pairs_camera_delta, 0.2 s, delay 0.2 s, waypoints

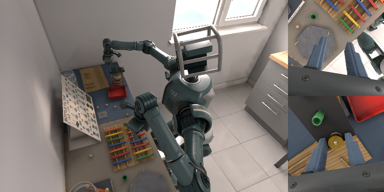R -264 -215 1392, -2 73 69, -2 69 -73, 31. L -24 155 763, -15 64 76, 63 -53 57, 32. Base. Camera 979, 2 -72 -69

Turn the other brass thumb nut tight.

R: position x=+0 y=+0 z=+1 rotation rx=+0.0 ry=-1.6 rz=-1.9 grip=-31 | L: position x=+0 y=+1 z=+0 rotation rx=-0.3 ry=+0.0 rz=-0.1 | base forward=+0 left=+0 turn_left=-0.1
